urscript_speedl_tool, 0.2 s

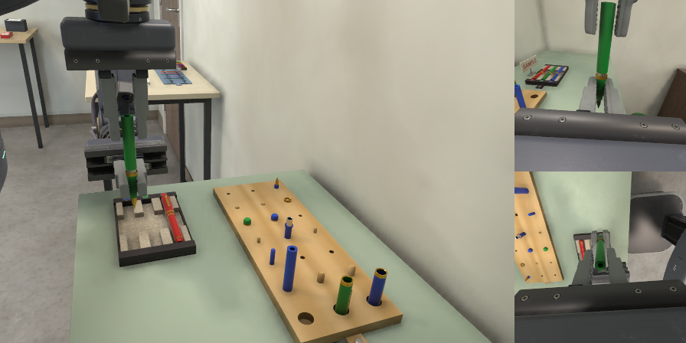R -144 161 440, 0 100 0, -93 0 -36, 19. L -144 239 438, 36 0 -93, -93 0 -36, 10. Base. Camera 374, 3 43 90, 100 -6 0

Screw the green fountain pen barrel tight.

speedl(in_tool([-0.002, 0.000, -0.001, -0.01, 0.00, -2.23]), a=5) # right
rq_move(211) # right
speedl(in_tool([0.000, 0.000, 0.000, 0.00, 0.00, 0.00]), a=5) # left
rq_move(255) # left
set_base([0.000, 0.000, 0.00])
